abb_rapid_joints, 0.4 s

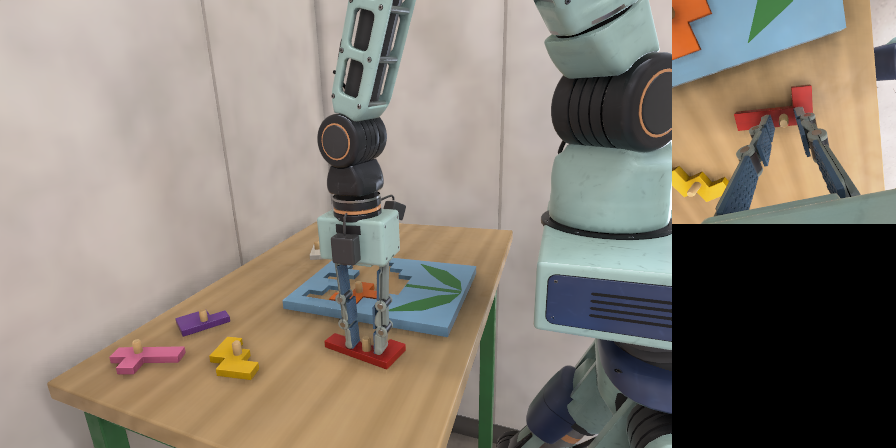R joints -48 28 -27 138 39 20 79, 320 125 857, 0 0 -100, -100 2 0, 32. Torso joints 380. Base. Camera 79 633 1196, 46 -84 -29, -89 -45 -8
MoveAbsJ [-48.2,28.5,-27.0,138.3,38.6,20.2,78.5], vmax, fine, tool0;
g_MoveTo 31.8;
Set_torso [379.9];
Set_base [0.0,0.0,0.0];

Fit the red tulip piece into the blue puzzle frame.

MoveAbsJ [-47.2,29.0,-25.9,138.4,39.5,19.2,77.6], vmax, fine, tool0;
g_MoveTo 6.9;
Set_base [-0.2,-0.2,0.0];
